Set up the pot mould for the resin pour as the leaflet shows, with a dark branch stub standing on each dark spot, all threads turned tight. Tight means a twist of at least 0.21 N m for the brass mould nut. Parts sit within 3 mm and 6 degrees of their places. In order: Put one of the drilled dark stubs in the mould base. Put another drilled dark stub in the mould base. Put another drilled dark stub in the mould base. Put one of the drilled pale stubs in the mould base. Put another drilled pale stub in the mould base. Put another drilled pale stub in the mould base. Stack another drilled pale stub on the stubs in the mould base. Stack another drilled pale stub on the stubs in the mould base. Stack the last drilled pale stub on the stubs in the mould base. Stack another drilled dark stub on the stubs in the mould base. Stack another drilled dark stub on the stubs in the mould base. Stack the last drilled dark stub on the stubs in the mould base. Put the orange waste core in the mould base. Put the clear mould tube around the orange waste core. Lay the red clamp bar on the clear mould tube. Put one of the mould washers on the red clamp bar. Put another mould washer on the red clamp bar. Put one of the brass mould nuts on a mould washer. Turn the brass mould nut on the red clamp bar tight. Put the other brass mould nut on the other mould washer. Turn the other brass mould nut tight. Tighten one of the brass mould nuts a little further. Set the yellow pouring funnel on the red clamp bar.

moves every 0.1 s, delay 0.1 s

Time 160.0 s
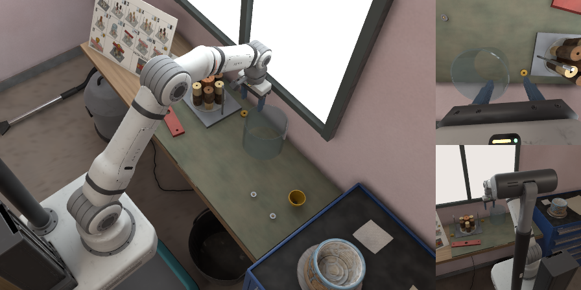C557 R534778469501600499432501574066e472682410

hold
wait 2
R500512500500500501460
R500524500500500501460
R500531500500501501460
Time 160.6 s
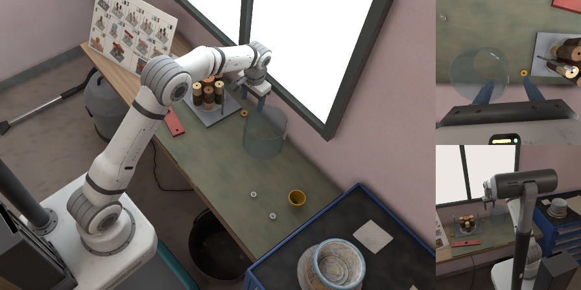C557 R534781469500600499432501574066e473683411

R500526500
R500517499500500500468
R500509500
hold
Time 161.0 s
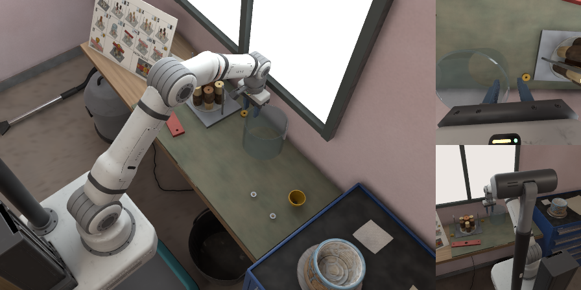C557 R534790469499600499433500574033e475687413

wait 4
R500500500500500500476
hold
hold
hold
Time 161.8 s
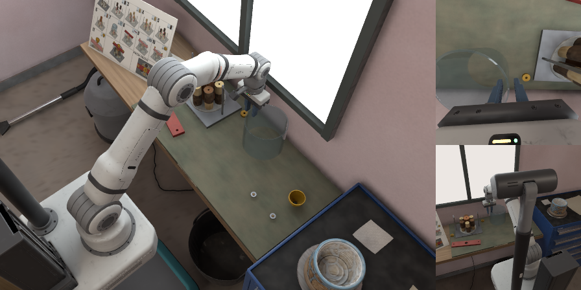C557 R534791469499600499433500574022e476687413

hold
hold
R500494499
R500483498
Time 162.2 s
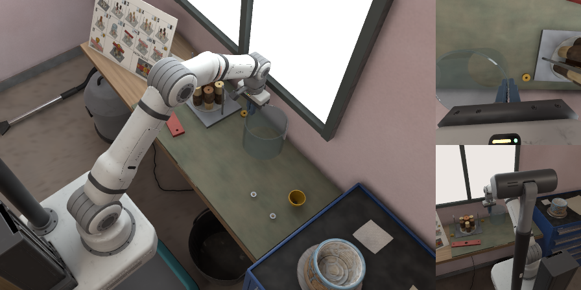C557 R534791469499600499433500574004e476687413

R497467493500499500500
R491452486500498499500
R482442485499496499500
R473438492499496499500
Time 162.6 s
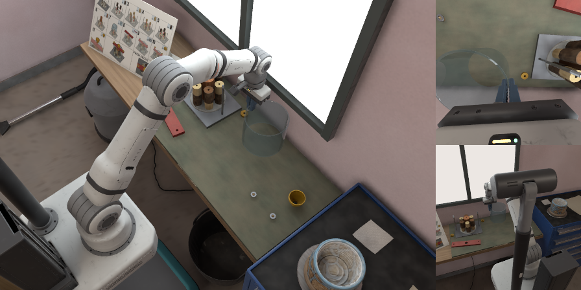C557 R533780466499600500432500573004e472681409

R466440505499495499500
R462444516499496500500
R460448525499496500500
R460453533500496500500
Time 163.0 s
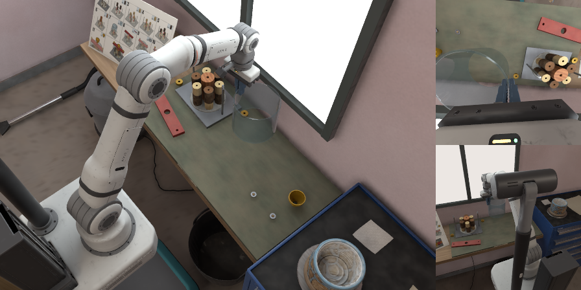C557 R520757467500600499428501569004e460670403

R459458539500496500500
R460462544500497500500
R461467548
R462472552
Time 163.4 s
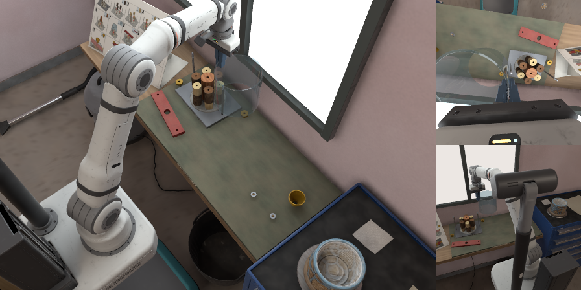C557 R505739481499600498425500566004e453669407

R463477554500499499500
R464482557
R467491555
R472501549
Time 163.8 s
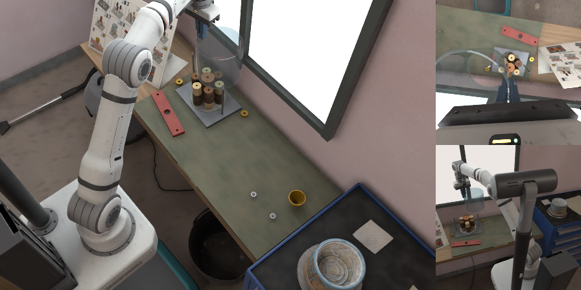C557 R490730503500600498424501565004e450677421

R480514535
R489529519
R496540506
R500545500500500500500
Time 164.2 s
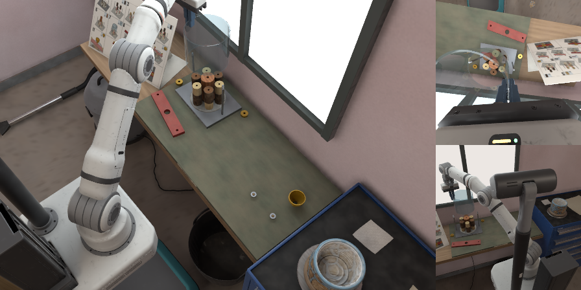C557 R482735519500600499424501565004e448689433

R500540499
R500530499
R500516498
hold
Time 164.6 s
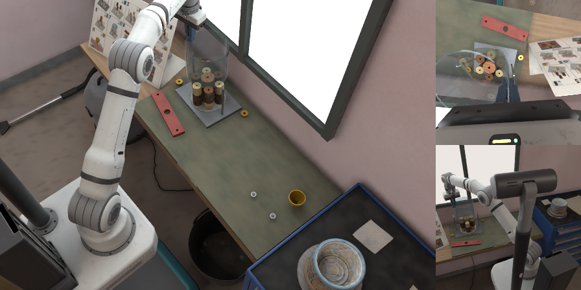C557 R481751519499600499424500565004e448688433

R500500499
hold
hold
hold
R500498499499500499500
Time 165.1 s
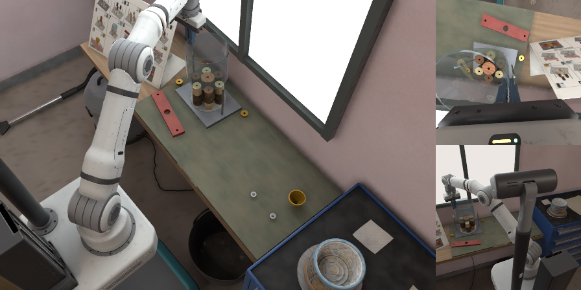C557 R481753519499600499424500565004e448688433

hold
hold
hold
R500506499
R500513499
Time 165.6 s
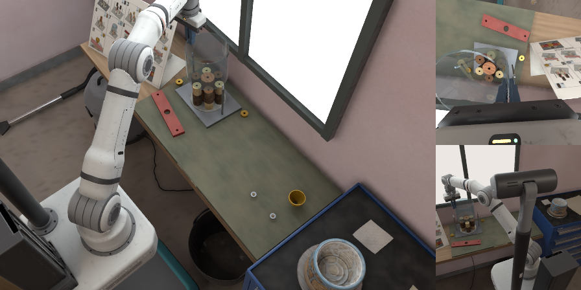C557 R481753519500600498424501565004e448688433

R500518498499500499500
R500518499
R500519499
R500521500
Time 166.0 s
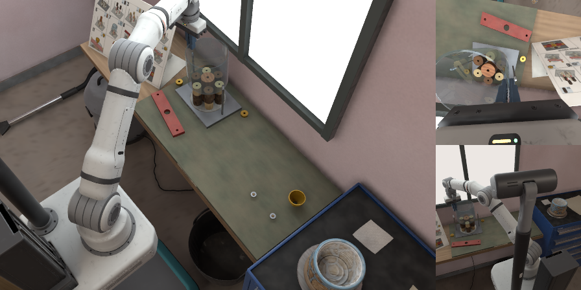C557 R481759518500600498424501565004e448689433

R500530499
R500538499
R500540499
R500536500
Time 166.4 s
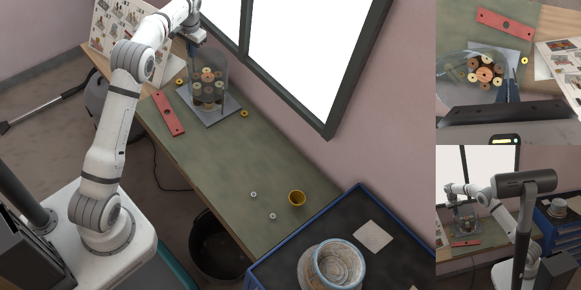C557 R481769518500600498424501565004e449691435

R500527499
R499519499
R500512499
R500510499
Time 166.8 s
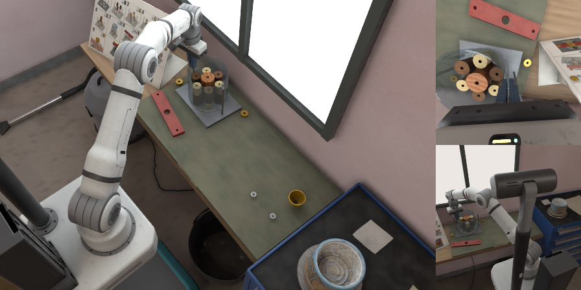C557 R481784518500600498424501565004e450695437

R500506500
R500503500
hold
hold
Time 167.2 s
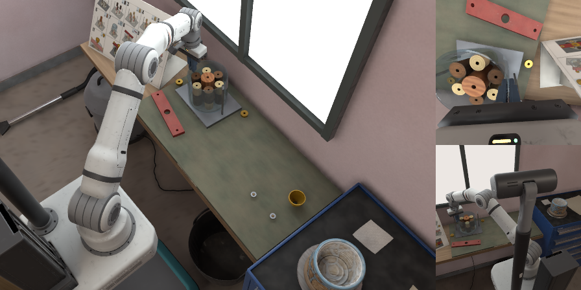C557 R481787518500600498424501565004e450696438

R500500499500500500540
R500501499500500500540
R500501499500500500540
R500500500500500500540
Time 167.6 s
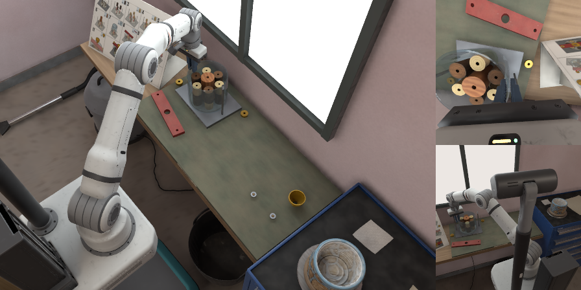C557 R481787518500600498424501565013e450696438

R500499500500500500540
R500499500500500500539
hold
hold
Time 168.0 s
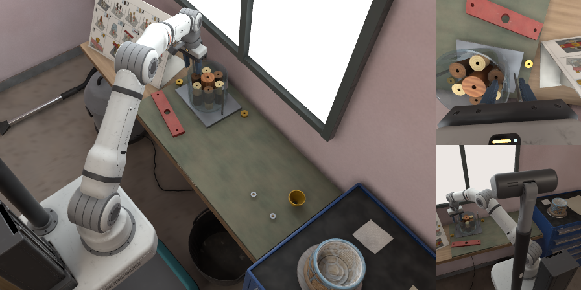C557 R481787518500600498424501565049e450696438

hold
hold
R499493500
R499482500
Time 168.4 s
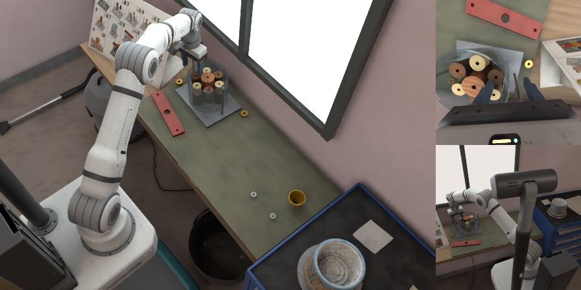C557 R481787518500600498424501565066e450696438

R494472497500495500500
R486469491500486500500
R471476480500475500500
R457489469500464500500
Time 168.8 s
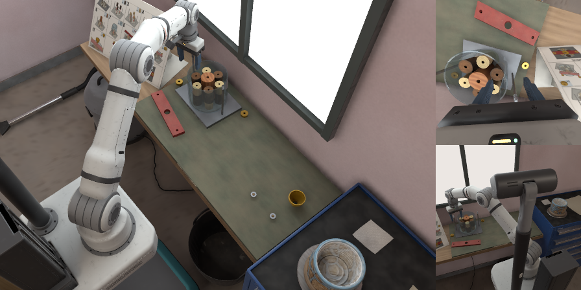C557 R478777516500600499416501555066e448691435

R450505460500456500500
R452518455500452500500
R464529455500453501500
R478536458500456501500
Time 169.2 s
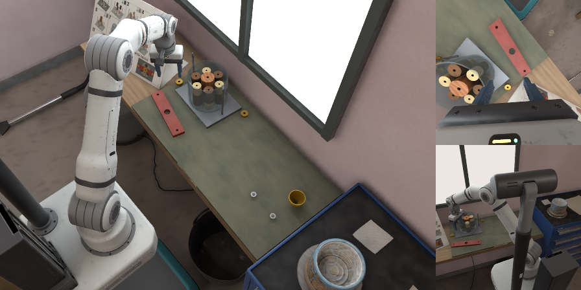C557 R459780500501600499400501497066e438677424

R491540468499465500500
R499541481499479500500
R502537493500491500500
R502529498500497500500
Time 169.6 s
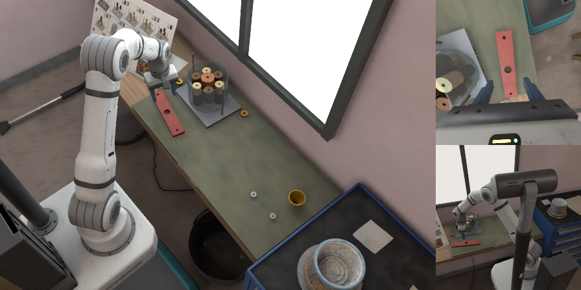C557 R455796489500600499410500457066e437675422

R500517499
R500507500
hold
hold
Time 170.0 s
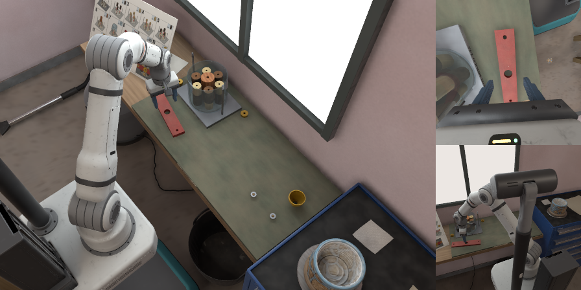C557 R455802489500600499410500456066e438678426

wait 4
R499511500
R499522500
R499531500
R500531500
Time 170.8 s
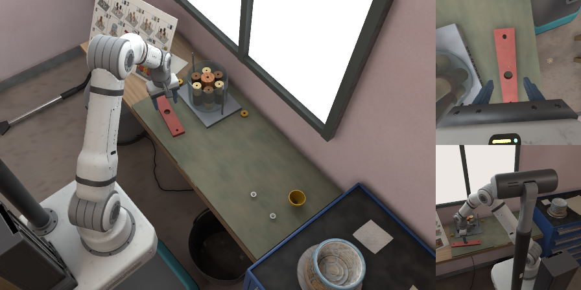C557 R455806489500600499410500456066e439680428

R500527500
R500520500
R500511500
R500505500
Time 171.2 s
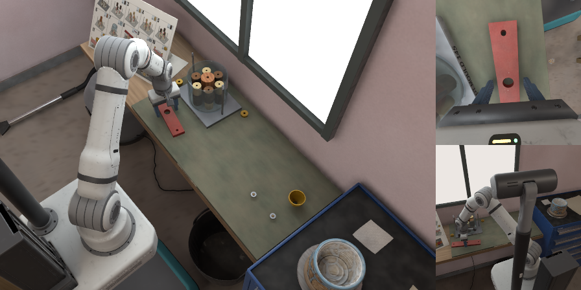C557 R455817489500600499410500456066e440686434

hold
hold
hold
R500500499500501501460
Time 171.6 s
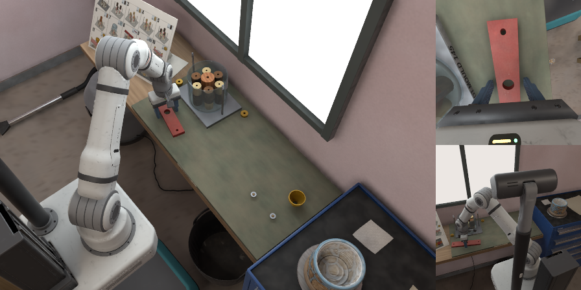C557 R455818489500600499410500456066e440687434

R500500499500501501460
R500500500500500500460
R500499500500499500460
R500499500500500500460
